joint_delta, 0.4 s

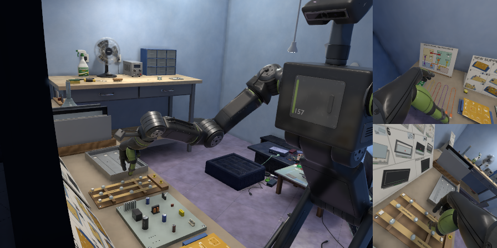R joints 44 16 -19 72 -16 -108 83, 581 -351 77, 5 -5 -100, 11 -99 5, 12, tips 15 27 125, 15 65 125, 6 44 75, -10 40 67, -21 39 60. L joints 65 76 -25 126 72 -94 91, 438 329 388, 36 -42 -84, -76 -65 1, 96, tips 15 12 123, 21 -106 124, 4 -106 125, -13 -107 122, -28 -104 102. Torso joints 408. Base. Camera 938 472 513, -56 -78 -29, -82 57 5

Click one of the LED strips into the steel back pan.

R591442515303495532553500t499500500i500500500m500500500r500500500l501500500 L500501501502502500501500 B500500500
